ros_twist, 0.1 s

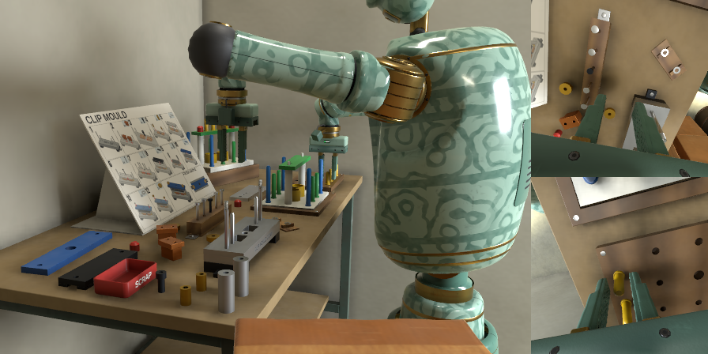R 415 -331 866, 0 -1 -100, 99 17 0, 26. L 461 156 991, 1 0 -100, -99 -17 -1, 34. Base. Camera -177 1209 1198, 45 -87 -20, -88 -47 1

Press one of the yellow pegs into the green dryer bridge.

right_twist: {linear: {x: 0.000, y: 0.000, z: 0.000}, angular: {x: 0.00, y: 0.01, z: 0.05}}
right_gripper: {position: 0.026}
left_twist: {linear: {x: 0.000, y: 0.000, z: 0.000}, angular: {x: 0.00, y: 0.00, z: 0.00}}
left_gripper: {position: 0.034}
cmd_vel: {linear: {x: 0.000, y: 0.000}, angular: {z: 0.00}}
